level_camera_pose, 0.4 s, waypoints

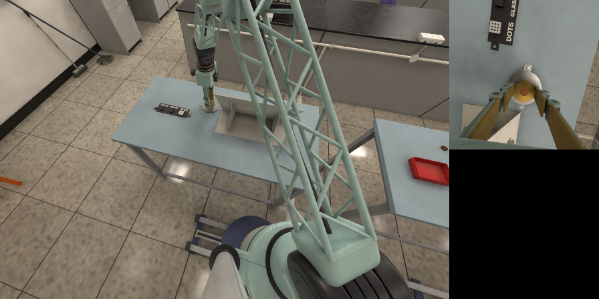R -95 759 762, 0 100 0, 24 0 97, 57. Base. Camera 1629, 0 88 48, 100 0 0
R476690440500600500524500597057 B500500500

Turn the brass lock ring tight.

R476690440500600500524500597079
